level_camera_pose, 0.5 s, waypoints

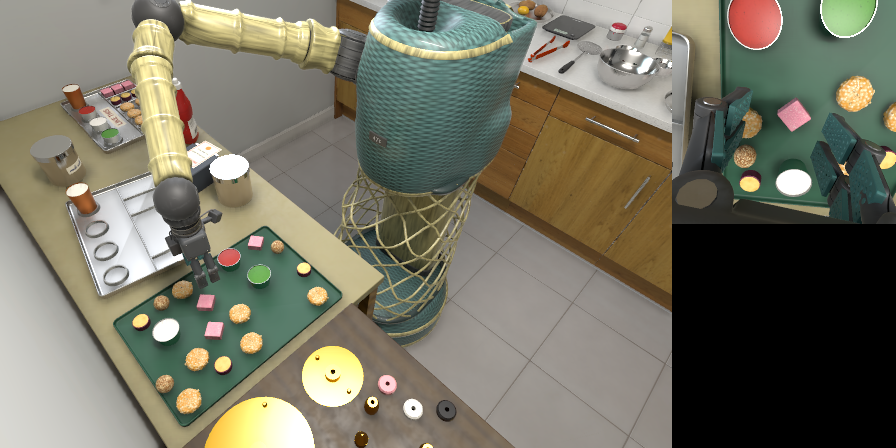R -302 815 583, 0 100 0, 57 0 -82, 69. Base. Camera 938, 2 74 67, 100 -2 0
R424704396500600500557500418069 B500500500

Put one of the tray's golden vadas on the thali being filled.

R445713382500600499557500418069
